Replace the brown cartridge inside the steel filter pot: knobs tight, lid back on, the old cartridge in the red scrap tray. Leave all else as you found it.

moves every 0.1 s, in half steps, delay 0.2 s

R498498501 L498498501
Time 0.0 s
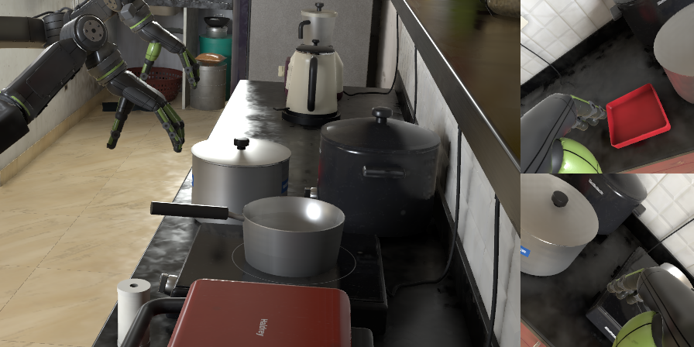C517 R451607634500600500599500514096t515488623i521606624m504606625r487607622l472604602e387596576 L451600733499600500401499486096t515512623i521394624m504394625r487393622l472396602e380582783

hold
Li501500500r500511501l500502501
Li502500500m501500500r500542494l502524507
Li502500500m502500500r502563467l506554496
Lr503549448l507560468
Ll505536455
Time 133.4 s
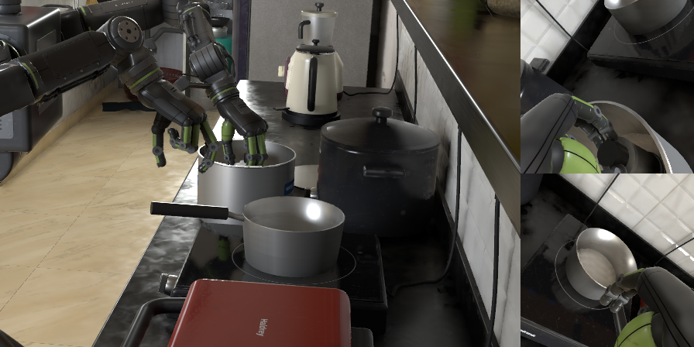C517 R472604596500600500598500482056t515511624i524583626m507582626r490540566l478539560e398572544 L495628669500600500423500564023t516473624i523434625m506435624r490460561l479460555e455558756

L498500501500544500500
L498500501500544500500
L498500501500544500500t498480494r499499499l500499498
L498500501500544500500
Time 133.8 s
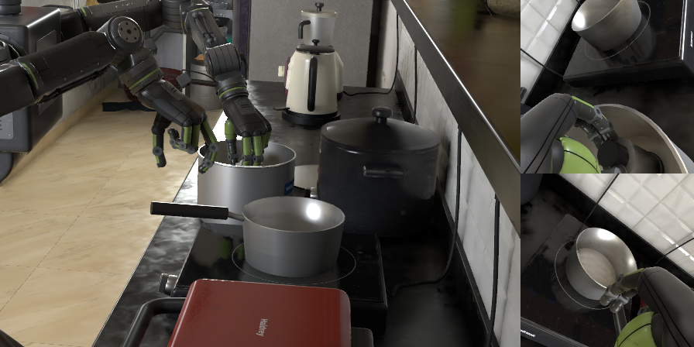C517 R472604596500600501598500482056t515511624i524583626m507582626r490540566l478539560e397572544 L495628669500600500446500584023t516473624i523434625m506436624r490459557l479459553e455560758

L498500501500542500500
L496500501499532498500t495480494r500498499
L496500501500522500500
L496500501500518500500
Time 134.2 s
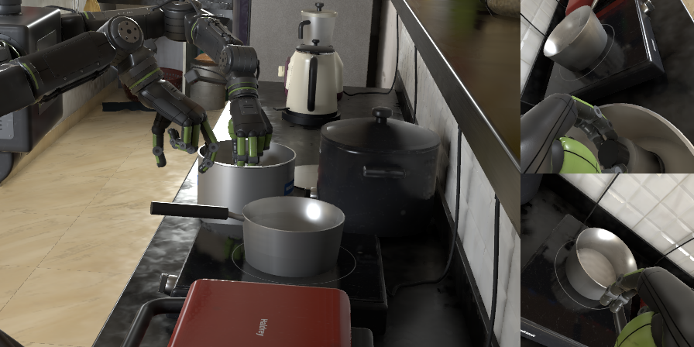C517 R472604596500600501598500482056t515511624i524583626m507582626r490540566l478539560e397572544 L495628669500600500477500597023t519473624i523434625m505436624r490458556l478458551e456569759

L498498501500498500500t493481494i499510497
hold
Lt492481494m501505498
hold
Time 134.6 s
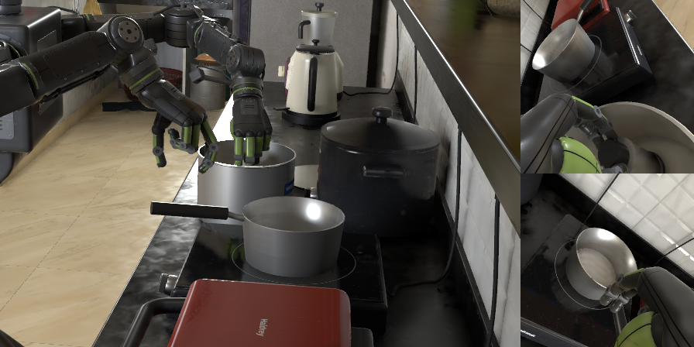C517 R472604596500600500598500482056t515511624i524583626m507582626r490540566l478539560e397572544 L495628669500600500481500598023t518472624i524433625m505436624r490457556l478458551e456570759

hold
Lt493484495i499509498
Lt497493498i500504499m500502499
Lt500501500i500499500m500499500
Lt501503500i500497500m500497500
L497498502t500504500i500495500m500495500
Lt499513500i500487500m500485500r500502504l500501503
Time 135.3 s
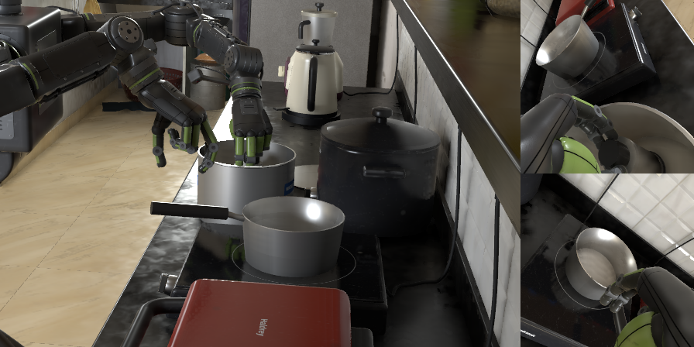C517 R472604596500600501598500482056t515511624i524583626m507582626r490540566l478539560e397572544 L495628669500600500481500598026t517474624i524432625m505435624r490457556l478458551e456570759

Lt498511500i500490500m500487501r500501503
Lr500502507l501502506
Lm501494501r500500504l500501503
Lr500500504
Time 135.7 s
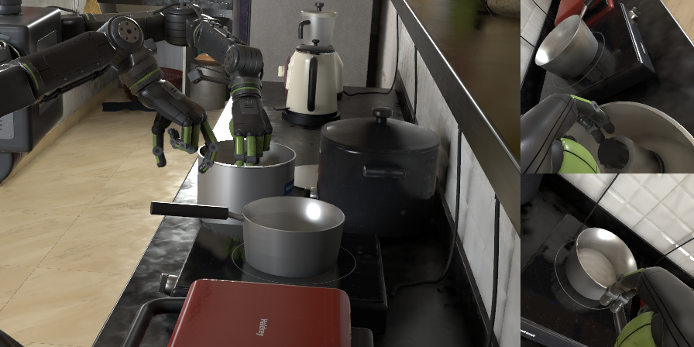C517 R472604596500600500598500482056t515511624i524583626m507582626r490540566l478539560e397572544 L495628669500600500481500598049t516486624i524421625m506423625r490458559l478459553e456570759

L499496498m501495500r500500502l500500502
L496482498m501494500r500500502
L496462498
L500438503500498500500r500501501l501500501
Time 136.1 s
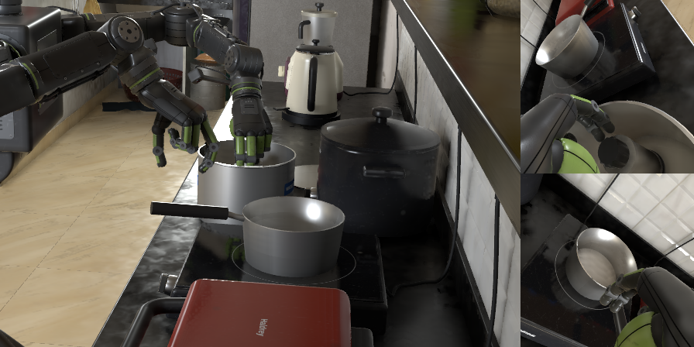C517 R472604596500600500598500482056t515511624i524583626m507582626r490540566l478539560e397572544 L495628669500600500481500598051t515487624i524420625m506422625r490459564l478460557e456570759

L505422514500494500500r500501501l501500501e492460506
L524434545500478500500m499501500e484460525
L543464578500462500500m499503500l500500501e475472544
L557488595500452500500e471484552
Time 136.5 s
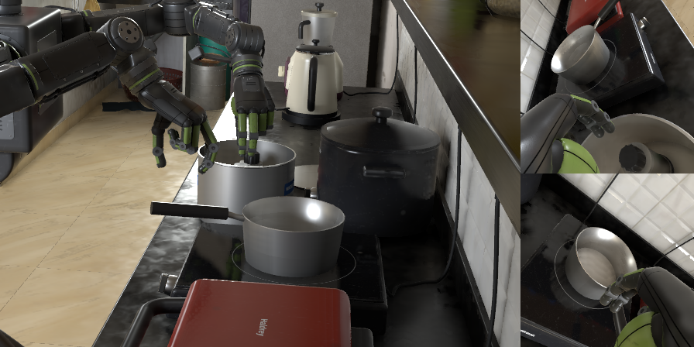C517 R472604595500600501598500482056t515511624i524583626m507582626r490540566l478539560e397572543 L497614672500600500474500597054t515487624i524420625m507417625r490460566l479460559e454562761

L559496598500448500500e474486545
L559498596500448500500e474488539
L559498596500448500500e477488532
L558498597500448500500e481488524
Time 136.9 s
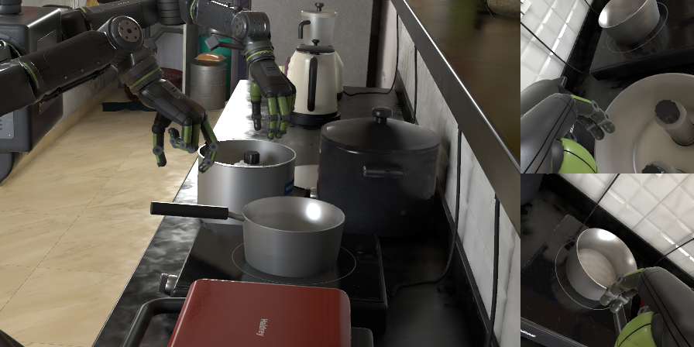C517 R472603596500600500598500482056t515511624i524583626m507582626r490540566l478539560e398572544 L508612690500600500445500583052t515487624i524420625m506419625r490460566l479460559e450560769

L559496598499446498500
L559500598499448498500
L559498598502448499500
L559498598503448500500e499492498
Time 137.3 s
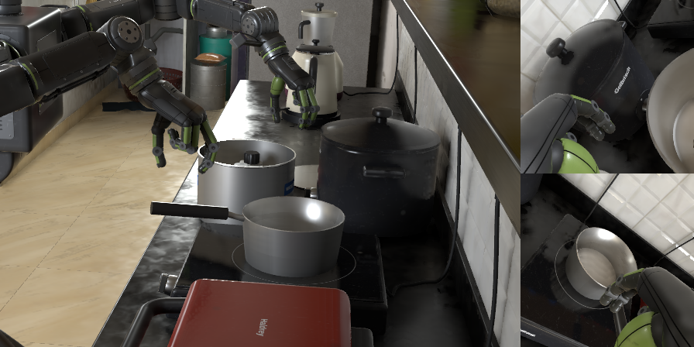C517 R472604596500600501598500482056t515511624i524583626m507582626r490540566l478539560e397572543 L521613711500600499417501556052t515487624i524420625m506419625r490460566l479460559e445558775

L559498596500448500500e504494492
L559506596500448500500e509500486
L557518592502450499500
L547546575502458499500
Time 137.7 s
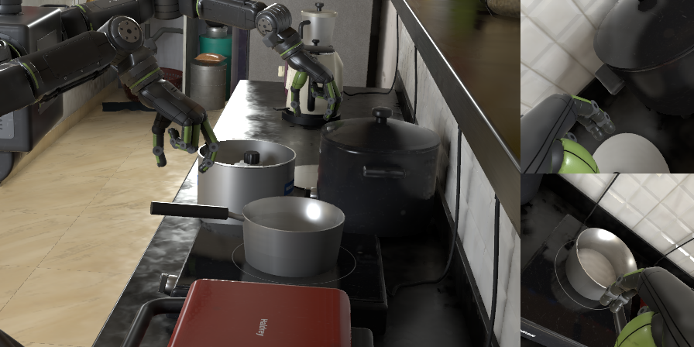C517 R472604596500600500598500482056t515511624i524583626m507582626r490540566l478539560e397572543 L536613734500600499401500515052t515487624i524420625m506419625r490460566l479460559e445557775

L534576555502470499500
L518596531502482499500
L507598512e515540486
L500578503
